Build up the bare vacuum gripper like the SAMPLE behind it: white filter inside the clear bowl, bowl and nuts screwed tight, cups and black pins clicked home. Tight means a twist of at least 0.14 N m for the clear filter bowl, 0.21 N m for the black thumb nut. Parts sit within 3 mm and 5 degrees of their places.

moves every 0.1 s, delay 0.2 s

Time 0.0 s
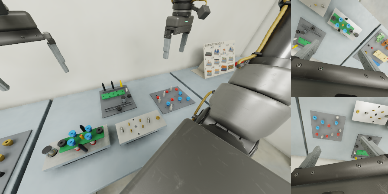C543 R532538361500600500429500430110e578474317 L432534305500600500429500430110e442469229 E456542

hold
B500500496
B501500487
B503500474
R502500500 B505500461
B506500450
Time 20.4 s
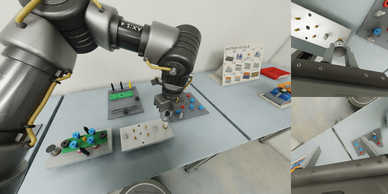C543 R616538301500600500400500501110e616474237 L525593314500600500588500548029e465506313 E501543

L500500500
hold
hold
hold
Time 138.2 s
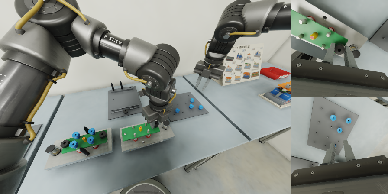C543 R573580354500600500577500436024e605499301 L512599310500600500591500541026e454508317 E501543

L500500500500554500500e501490494
L500500500500554500500
L499500500500553500500
L499500500500553500500
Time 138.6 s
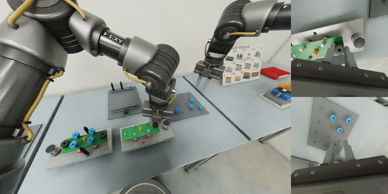C543 R573580354500600500577500436024e605499301 L512599310500600500590500456025e455504315 E501543

L499500500500554500500e502492494
L499500500500555500500
L499500500500554500500
L499500500500554500500e503491493
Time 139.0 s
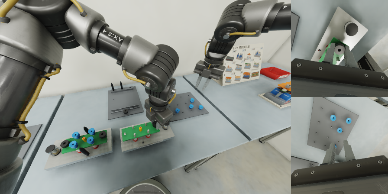C543 R573580354500600500577500436024e605499301 L512599310500600500541500409025e456501312 E501543

L499500500500553500500
L499500500500554500500
L499500500500555501500
L499500500500554501500
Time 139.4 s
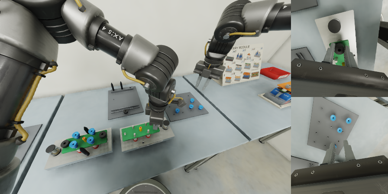C543 R573580354500600500577500436024e605499301 L512599310500600500464500407025e457498310 E501543

L499500501500553500500e504492492
L499500501500554500500
L499500501500554500500
L499500501500554500500
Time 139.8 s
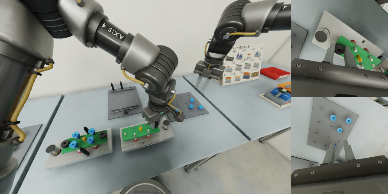C543 R573580354500600500577500436024e605499301 L512599310500600500405500469025e458495307 E501543

L499500501500551500500e506492491
L500500501500532500500
hold
L500500501500502500500
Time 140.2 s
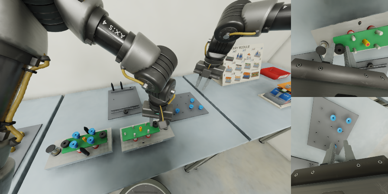C543 R573580354500600500577500436024e605499301 L512600310500600500403500525025e460492304 E501543

hold
hold
L500500501501499500510
L500500501501499500508
hold
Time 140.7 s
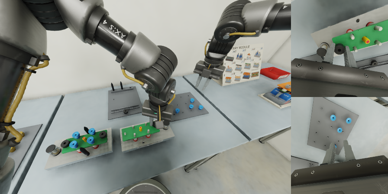C543 R573580354500600500577500436024e605499301 L512599310500600499404500527025e460492304 E501543

hold
L500500499500497500500
L500500499500478500500
L499500500500457500500
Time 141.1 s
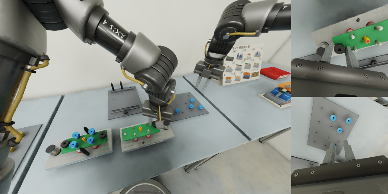C543 R573580354500600500577500436024e605499301 L512600310500600500404500526033e460492304 E501543

L499500500500446500500
L500500500500444500500
L500500500500445500500
L500500500500445500500e497506506
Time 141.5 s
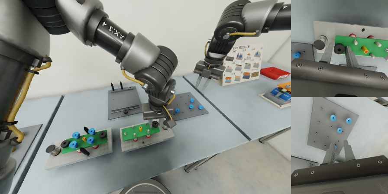C543 R573580354500600500577500436024e605499301 L512600310500600500410500456033e458495307 E501543

L500500500500445500500
L500500500500445500500
L500500500500446500500
L500500500500445500500e498507505
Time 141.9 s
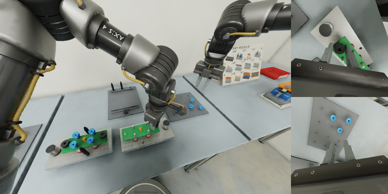C543 R573580354500600500577500436024e605499301 L512600310500600500469500405033e457498310 E501543

L500500500500444500500
L500500499500444500500
L500500499500445500500
L500500500500445500500e499506504
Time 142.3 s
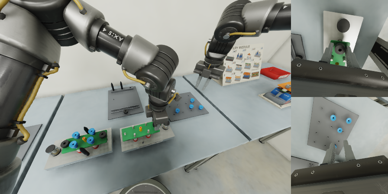C543 R573580354500600500577500436024e605499301 L512599310500600500548500412033e455502313 E501543

L500500500500444500500
L500500500500444500500
L500500500500445500500
L500500500500445501500
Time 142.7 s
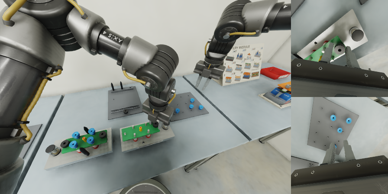C543 R573580354500600500577500436024e605499301 L512599310500600500594500465033e454505315 E501543

L500500500500445501500e501505503
L500500499500445500500
L500500499500445500500
L500500500500445500500
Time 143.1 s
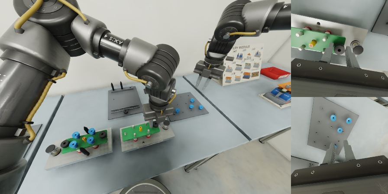C543 R573580354500600500577500436024e605499301 L512599310500600500586500552033e454508317 E501543

L499500501500445500500e500506503
L500500500500445500500e501496498
L500500499500444500500e501495497
L500500499500444500500
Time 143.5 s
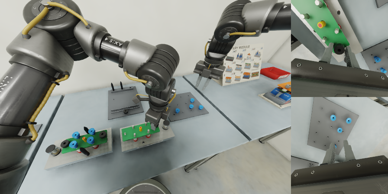C543 R573580354500600500577500436024e605499301 L512599310500600500532500595033e454510318 E501543

L500500500500445500500
L499500501500448500500
L499500500500467500500
hold
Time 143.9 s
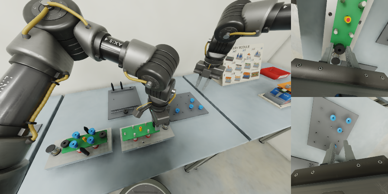C543 R573580354500600500577500436024e605499301 L512599310500600500453500588033e454512319 E501543

hold
L500500500500500500466
L500500500e501497498
hold
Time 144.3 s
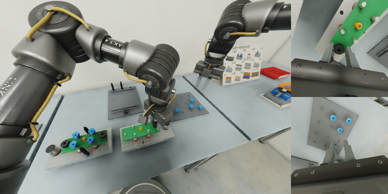C543 R573580354500600500577500436024e605499301 L512599310500600500437500578033e454513320 E501543

hold
L499500500500504500500
L499500500500523500500
L499500500500544500500
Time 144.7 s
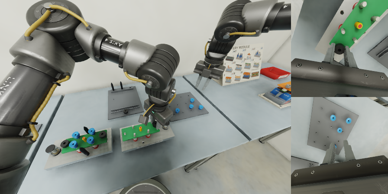C543 R573580354500600500577500436024e605499301 L512599310500600500437500578025e454512319 E501543

L499500500500554500500e502491495
L499500500500556501500
L499500500500556500500
L499500500500556500500
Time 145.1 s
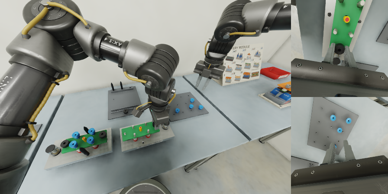C543 R573580354500600500577500436024e605499301 L512600310500600500494500600025e454509318 E501543

L499500500500556500500e502491494
L499500500500557500500
L499500500500557500500
L499500500500556500500
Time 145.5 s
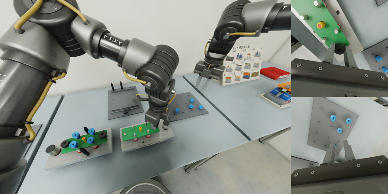C543 R573580354500600500577500436024e605499301 L512600310500600500569500572025e454506316 E501543

L499500501500556500500e504490493
L499500501500556500500
L500500501501556500500
L500500501501556500500
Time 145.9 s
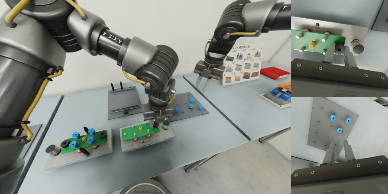C543 R573580354500600500577500436024e605500301 L512600310500600500599500488025e455503314 E501543

L500500501500556500500e504491492
L500500500500556500500
L500500500500556500500
L500500500500556500500
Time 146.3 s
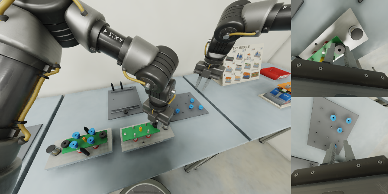C543 R573580354500600500577500436024e605500301 L512600310500600500567500426025e457499311 E501543

L500500500500557500500e504491492
L500500500500557500500
L500500500500556500500
L500500500500556500500e504492492
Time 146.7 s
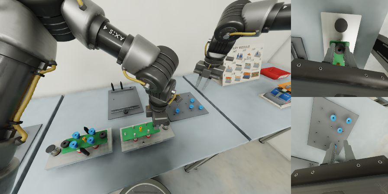C543 R573580354500600500577500436024e605499301 L512600310500600500490500400025e458496308 E501543

L500500500500556500500
L500500500500556500500
L500500500500556500500e504492492
L500500500500556500500
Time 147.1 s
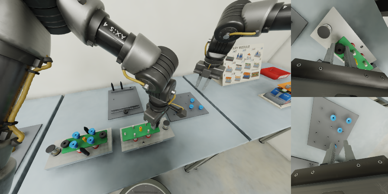C543 R573580354500600500577500436024e605499301 L512600310500600500421500439025e460493305 E501543

L500500500500556500500
L500500500500553500500e505494491
L500500500500534500500
L499500500500512500500
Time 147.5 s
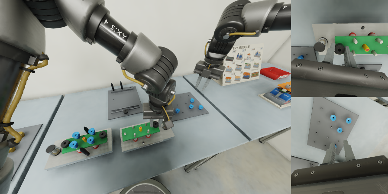C543 R573580354500600500577500436024e605500301 L512600310500600500401500516025e462490301 E501543

hold
hold
L500500500500500500510
L500500500500500500509
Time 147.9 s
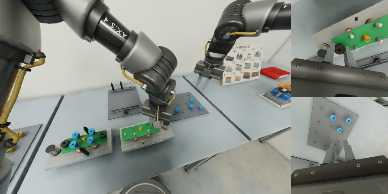C543 R573580354500600500577500436024e605499301 L512600310500600500406500535025e462489300 E501543

hold
hold
L500500500500496500500
L500500500500477500500
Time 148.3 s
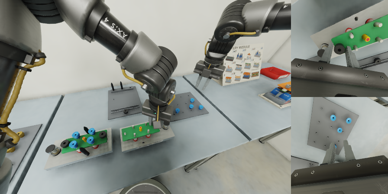C543 R573580354500600500577500436024e605499301 L512600310500600500407500536034e462489301 E501543

L500500500500457500500
L499500500500447500500
L499500500500444500500e496505507
L500500500500444500500
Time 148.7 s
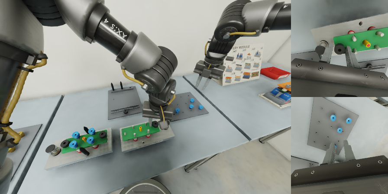C543 R573580354500600500577500436024e605499301 L512600310500600500401500484034e460492303 E501543

L500500500500444500500
L500500499500444500500
L499500500500444500500e497506506
L500500500500444500500
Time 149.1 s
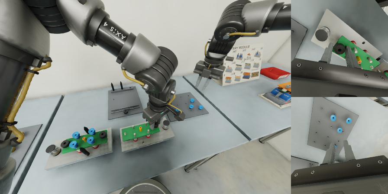C543 R573580354500600500577500436024e605499301 L512600310500600500436500423034e459495307 E501543

L500499500500445500500
L500500500500444500500
L500500500500444500500e498507506
L500500500500444500500
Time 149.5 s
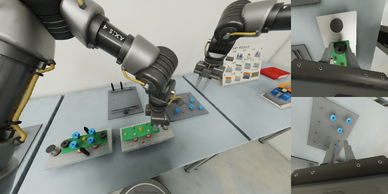C543 R573580354500600500577500436024e605500301 L512600310500600500512500401034e457498310 E501543

L500500500500445500500
L500500500500445501500
L500500500500444501500e499506504
L500500499500444500500
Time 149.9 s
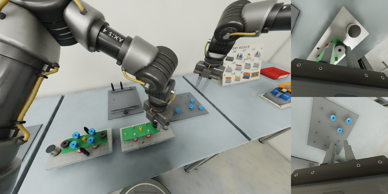C543 R573580354500600500577500436024e605500301 L512600310500600500586500450034e456502313 E501543

L500500499500444500500
L500500500500444500500
L500500501500444500500e499506504
L500500500500445500500
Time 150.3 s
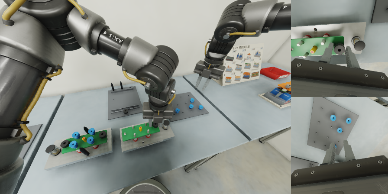C543 R573580354500600500577500436024e605499301 L512600310500600500598500520034e455505315 E501543

L499500499500444501500
L499500499500444500500
L500500500500445500500
L500500500500444500500e500506503
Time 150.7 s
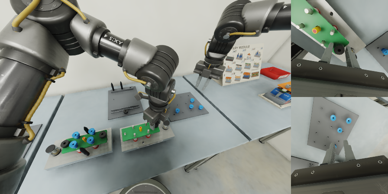C543 R573580354500600500577500436024e605499301 L512600310500600500553500585034e454508317 E501543

L500500500500444500500
L500500499500444500500
L500500500500448500500
L500500500500467500500
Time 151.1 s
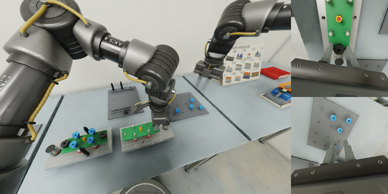C543 R573580354500600500577500436024e605499301 L512600310500600500464500593034e454511319 E501543

hold
hold
L500500500500500500466
hold
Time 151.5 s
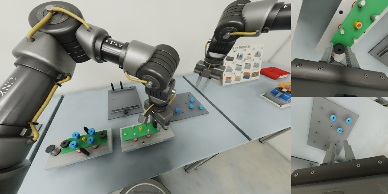C543 R573580354500600500577500436024e605499301 L512600310500600500439500579034e454513320 E501543

hold
L499500500
L499500500500504500500
L499500500500523500500e501494497
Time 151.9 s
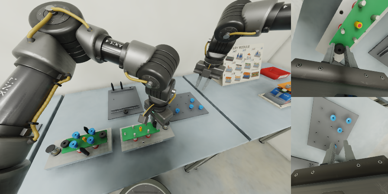C543 R573580354500600500577500436024e605499301 L512600310500600500439500579026e454513320 E501543

L499500500500544500500
L499500500500554500500
L499500500500556501500e502491495
L499500500500556501500
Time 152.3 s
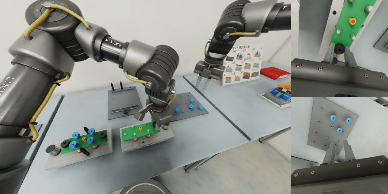C543 R573580354500600500577500436024e605499301 L512600310500600500487500599026e454511319 E501543

L499500500500557500500
L499500500500557500500e501491494
L499500501500556500500
L499500501500556500500
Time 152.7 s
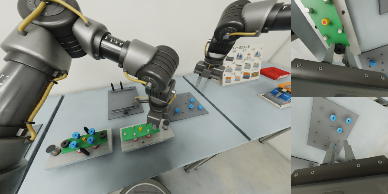C543 R573580354500600500577500436024e605500301 L512600310500600500556500583026e454507316 E501543

L499500501500556500500e503491494
L499500501500556500500
L499500501500556500500
L500500501500556500500
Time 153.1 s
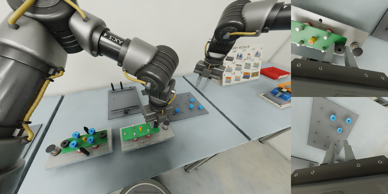C543 R573580354500600500577500436024e605499301 L512600310500600500599500516026e455504314 E501543

L500500501500556500500e504490492
L500500501500556500500
L500500501501556500500
L500500501500556500500
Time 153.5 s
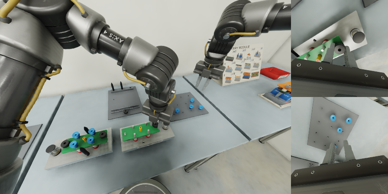C543 R573580354500600500577500436024e605499301 L512600310500600500572500431026e457500312 E501543

L500500501500556500500e504491492
L500500501500556500500
L500500500500556500500
R500500500 L500500500500555499500
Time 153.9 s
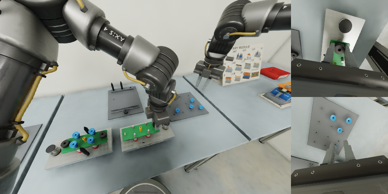C543 R573580354500600500577500436024e605499301 L512600310500600500508500400026e458497309 E501543

L500500500500556500500e504492492
L500500500500557500500
L500500500500556500500
L500500500500556500500e505492491
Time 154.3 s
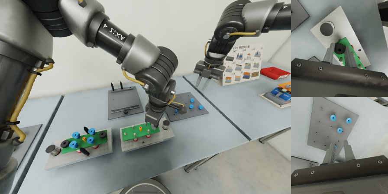C543 R573580354500600500577500436024e605499301 L512600310500600500433500426026e460494306 E501543

L500500500500556500500
L500500500500557500500
L500500500500553500500
L499500500500533500500e504495494
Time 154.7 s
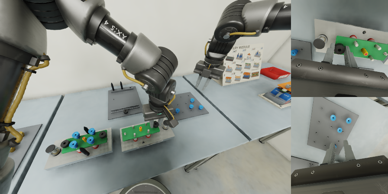C543 R573580354500600500577500436024e605499301 L512600310500600500400500499026e461491302 E501543

L499500500500512500500
hold
hold
L499500500500500500510
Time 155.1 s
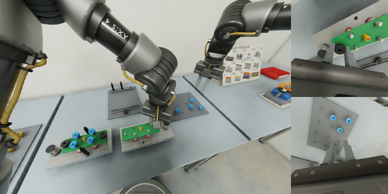C543 R573580354500600500577500436024e605499301 L512600310500600500407500538026e462490301 E501543

L499500500500500500507
hold
hold
L501500500500496500500
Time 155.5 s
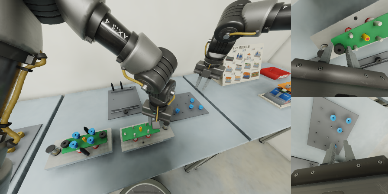C543 R573580354500600500577500436024e605499301 L512600310500600500408500538033e462490301 E501543

L501500500500477500500
L500500500500457500500
L499500500500446500500
L499500500500444500500e496506507
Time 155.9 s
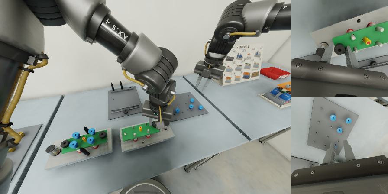C543 R573580354500600500577500436024e605499301 L512600310500600500400500507033e461491302 E501543

L500500499500444500500
L500500499500444500500
L500500500500443500500
L500500501500444500500e497506506
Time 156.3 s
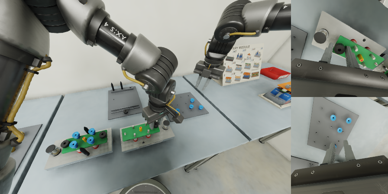C543 R573580354500600500577500436024e605499301 L512600310500600500427500431033e459494306 E501543

L500500500500444500500
L500500499501445500500
L500500499500445500500
L500500500500444500500e497507506
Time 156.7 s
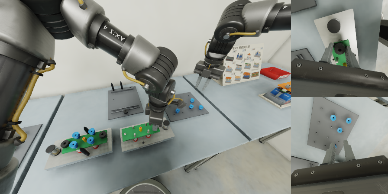C543 R573580354500600500577500436024e605499301 L512600310500600500500500400033e458497309 E501543

L500500501500444500500
L500500500500444500500
L500499500500444500500
L499500500500444501500e499506504
